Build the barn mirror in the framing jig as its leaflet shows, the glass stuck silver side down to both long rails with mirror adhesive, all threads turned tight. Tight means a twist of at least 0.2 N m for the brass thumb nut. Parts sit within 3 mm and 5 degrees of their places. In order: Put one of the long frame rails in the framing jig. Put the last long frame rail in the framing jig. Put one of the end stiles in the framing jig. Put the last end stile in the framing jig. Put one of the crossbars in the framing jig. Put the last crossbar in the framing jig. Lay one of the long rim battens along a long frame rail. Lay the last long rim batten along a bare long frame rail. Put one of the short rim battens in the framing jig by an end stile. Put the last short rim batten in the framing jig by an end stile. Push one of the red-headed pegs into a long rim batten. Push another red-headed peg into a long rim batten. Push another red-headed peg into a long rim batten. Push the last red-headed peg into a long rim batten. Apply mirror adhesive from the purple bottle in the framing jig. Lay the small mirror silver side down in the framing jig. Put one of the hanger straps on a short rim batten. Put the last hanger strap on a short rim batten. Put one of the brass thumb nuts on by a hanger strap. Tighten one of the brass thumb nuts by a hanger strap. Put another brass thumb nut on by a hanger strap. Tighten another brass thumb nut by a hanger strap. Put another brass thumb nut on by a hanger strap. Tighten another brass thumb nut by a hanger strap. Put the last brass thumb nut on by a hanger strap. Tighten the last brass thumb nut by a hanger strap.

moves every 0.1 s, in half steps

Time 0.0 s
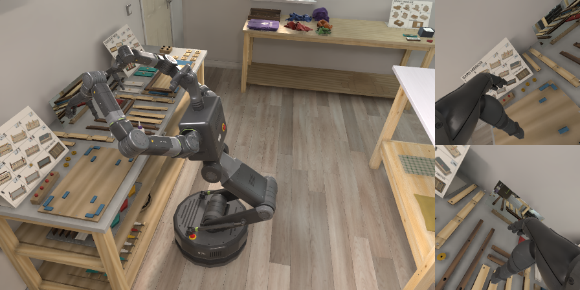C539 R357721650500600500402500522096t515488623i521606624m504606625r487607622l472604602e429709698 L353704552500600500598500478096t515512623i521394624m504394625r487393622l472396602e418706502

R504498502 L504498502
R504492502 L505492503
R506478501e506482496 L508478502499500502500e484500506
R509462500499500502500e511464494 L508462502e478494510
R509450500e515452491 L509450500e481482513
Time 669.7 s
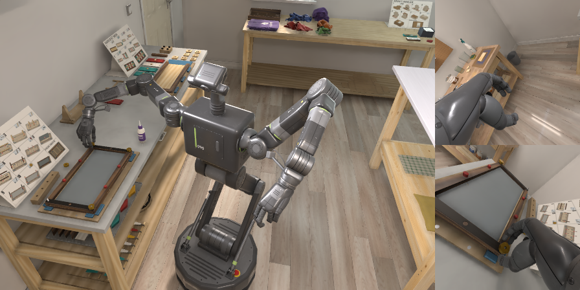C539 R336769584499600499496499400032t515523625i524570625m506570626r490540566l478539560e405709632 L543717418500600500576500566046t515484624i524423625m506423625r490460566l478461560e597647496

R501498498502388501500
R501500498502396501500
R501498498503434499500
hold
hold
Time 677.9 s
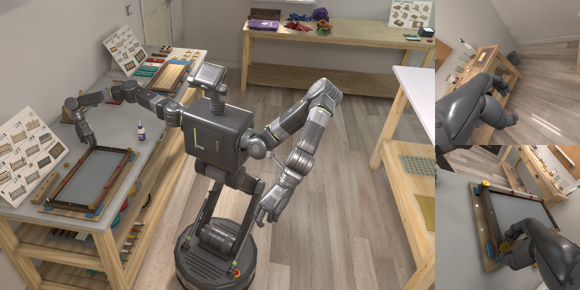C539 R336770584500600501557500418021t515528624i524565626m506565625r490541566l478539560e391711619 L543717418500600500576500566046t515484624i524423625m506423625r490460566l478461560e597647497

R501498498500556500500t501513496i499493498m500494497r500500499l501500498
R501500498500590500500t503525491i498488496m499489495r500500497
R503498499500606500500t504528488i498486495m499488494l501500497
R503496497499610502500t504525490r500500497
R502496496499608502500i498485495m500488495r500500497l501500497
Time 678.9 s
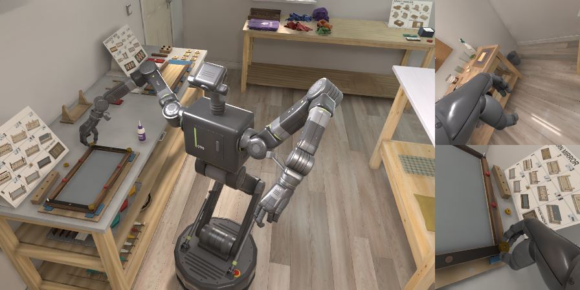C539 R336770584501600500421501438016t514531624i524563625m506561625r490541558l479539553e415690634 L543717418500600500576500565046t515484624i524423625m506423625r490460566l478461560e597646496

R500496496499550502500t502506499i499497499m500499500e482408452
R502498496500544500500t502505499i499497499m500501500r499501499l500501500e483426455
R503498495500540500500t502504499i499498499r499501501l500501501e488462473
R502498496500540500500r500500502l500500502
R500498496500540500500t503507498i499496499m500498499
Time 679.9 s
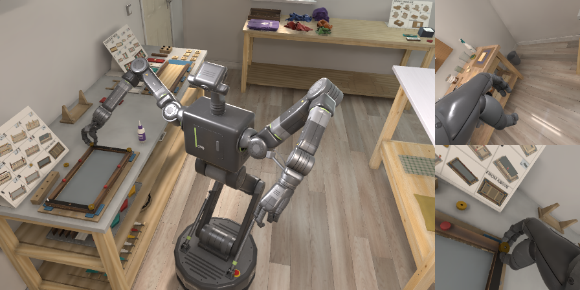C539 R336770584501600499411501546017t514530624i524562625m506561624r490543557l478542552e404685626 L543717418500600500576500565046t515484624i524423625m506423625r490460566l478461560e597646496

R497498497502612501500t504517494i499492497m500495498
R497498497501588498500t505515496i499494498m500496499l500500499
R499496497501544498500t505512497i499495499m500497499
hold
Rt506511498i499495499
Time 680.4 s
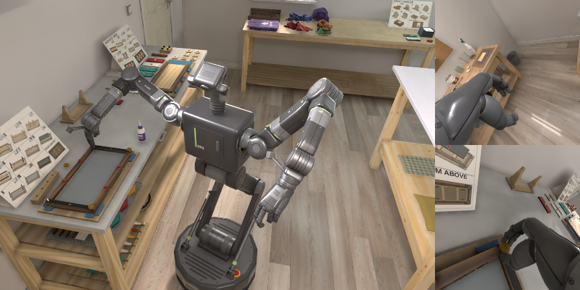C539 R336770584500600499451500587017t513530624i524562626m506562625r490543556l478542551e394693619 L543717418500600500576500565046t515484624i524423625m506423625r490460566l478461560e597646497

Rt505510498i499496498m500497499
R499498497500500500500t505509498m500498500
Rm500498499
Ri499496499
R499498497
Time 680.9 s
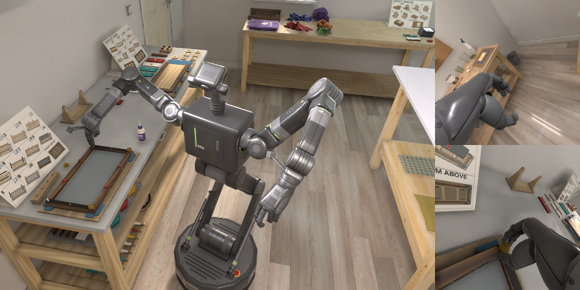C539 R336770584499600499451500587018t514530624i524563625m506562625r490543556l478542551e394693619 L543717418500600500576500565046t515484624i524423625m506423625r490460566l478461560e597646497

Rt503505499i500497500m500499500
R497498497501498498500t500501500i500499500
R496498498501496498500t500499500i500501500m500501500
R497498497501490498500t500499500i500502499m500502500
R499498497500472500500t501498500i500503500m500502500
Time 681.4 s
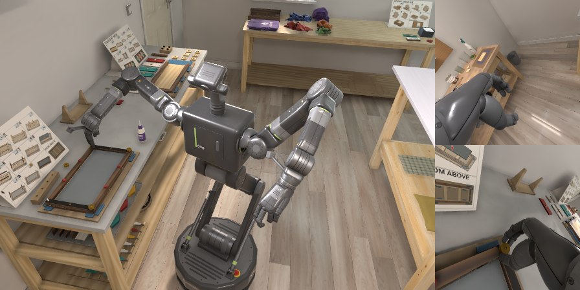C539 R336770584500600500449500586021t513527625i524564625m506563625r490543556l478542551e394693620 L543717418500600500576500565046t515484624i524423625m506423625r490460566l478461560e597646497

R501498498500434500500t501498500i500503500m500503500
R502498501500404500500t501495500i500505500m500506500r500499502l500499502
R504498500500392500500t501497500i500503500r500499504l500499503
R503498497500392500500i500502500m500503500r500497505l501498506
R502498496500398500500r500499506l501500504
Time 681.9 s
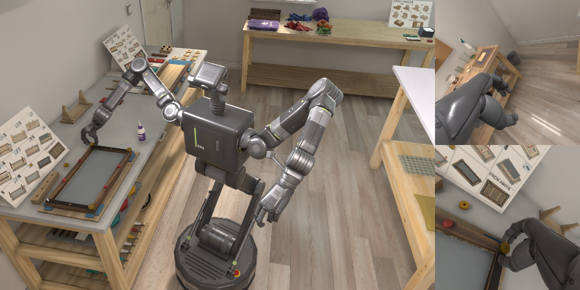C539 R336770584500600500403500523031t515523625i524569625m506570625r490541560l478540554e407682627 L543717418500600500576500565046t515484624i524423625m506423625r490460566l478461560e597646497

R501498498500406500500l500500502
R500498500499432502500r500501503l500500502
R498496499499456502500r500500502e499464478
R499498497498468499500r500500502e493470477
R498496499500472500500l500500501
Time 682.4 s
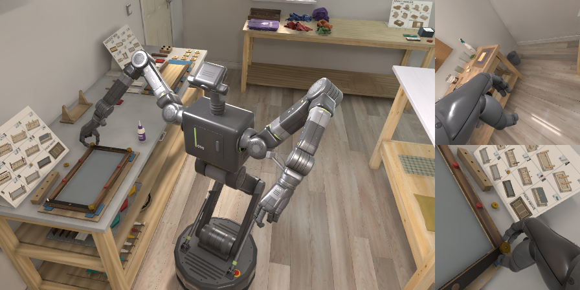C539 R336770584500600500406500465032t515523625i524570625m506570625r490540565l478540558e410672623 L543717418500600500576500566046t515484624i524423625m506423625r490460566l478461560e597646496

R497496501499474502500
R498498499499472502500
R502500496500470500500l501500501e522564548
R501500498502464501500
R501500498502454501500l501499501
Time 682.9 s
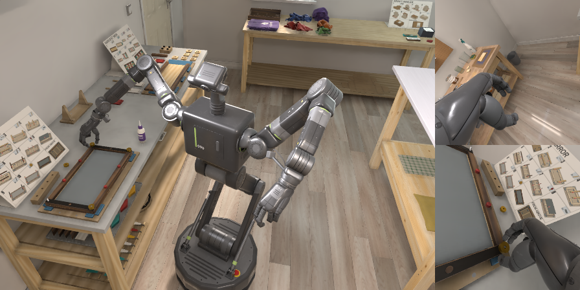C539 R336770584499600500418499442032t515523625i524570625m506570625r490541566l479540559e414684632 L543717418500600500576500565046t515484624i524423625m506423625r490460566l478461560e597646497

R500498496500442500500
R500498496500438500500
R500498496500424500500
R501498498502404501500
R499498497502392501500
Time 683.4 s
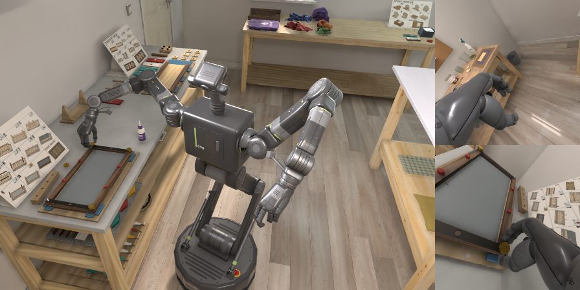C539 R336770584499600499471499404032t515523625i524570625m506570625r490540566l479539560e410706635 L543717418500600500576500565046t515484624i524423625m506423625r490460566l478461560e597646496

R499498497502390501500
R499498497502390501500
R501498498502390501500
R501500498503422499500
R501500498503466499500e474490470
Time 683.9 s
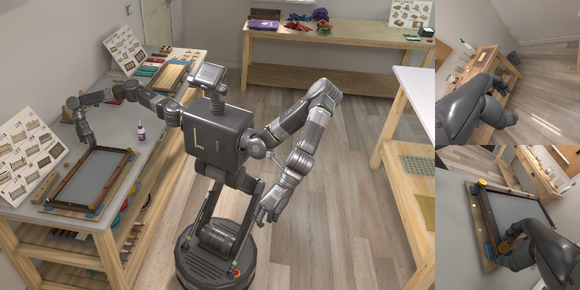C539 R336770584499600498558499419032t515523625i524570625m506570625r490540566l479539560e391711619 L543717418500600500576500566046t515484624i524423625m506423625r490460566l478461560e597646497

R502500501503492499500
hold
Rt500503500i500499500m500499500
R502498496503502499500t500507500i500495500m500495500
R502498496504504500500m500495500
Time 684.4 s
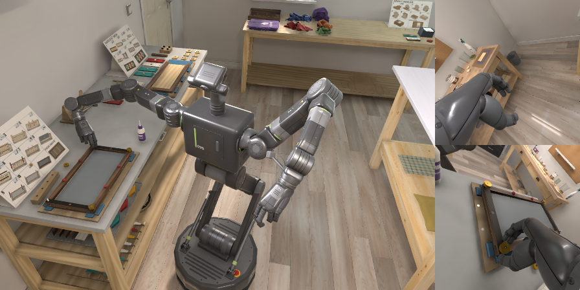C539 R336770584500600499561499421027t515526625i524568625m506568625r490540566l479539560e390709618 L543717418500600500576500565046t515484624i524423625m506423625r490460566l478461560e597647497

R501498498504510500500t500505500i500495500m500495500
R503498499503518499500t501505498i500499499m500498499
R503498499500546500500t502515495i499495498m500495497r500500498l500500498
R501498498500580500500t503524491i498490497m499491496r500500497l500500497e558492555
R503496499500602500500t504530488i498487496m499488495l501500497
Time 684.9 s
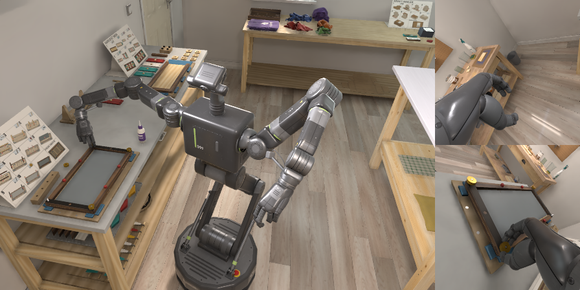C539 R336770584500600501539501408018t514531624i524564625m506564624r490540565l479539559e397708625 L543717418500600500576500565046t515484624i524423625m506423625r490460566l478461560e597647497

R503496497499610502500t505530487i498485495m499486494r500500497l501500497
R502496496499610502500t506531487i498484494m500486494r500500497
R502496496499608502500t506529488i498484495l500500498
R500496496500594500500t506527489i497485495m500487495r499500497l500500498
R500496496499574502500t505524491i497487496m499489496l500500498
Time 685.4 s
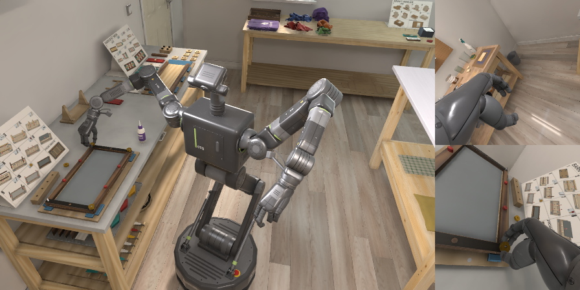C539 R336770584501600501447501415016t513533624i525564625m507564624r491540561l479539555e413696635 L543717418500600500576500566046t515484624i524423625m506423625r490460566l478461560e597647497

R499496497499560502500t505521493i498490497m499490497r500501497l500501498
R499496497499554502500t504518494i499491497m499492497e494412466
R499496497500548500500t503516495i499492498m500494498r500501498l500501499e484416458
R499496497500536500500t502514496i499493498m500495498r499501499l500501499e483430455
R499496497500528500500t502513496m500496498e482442452
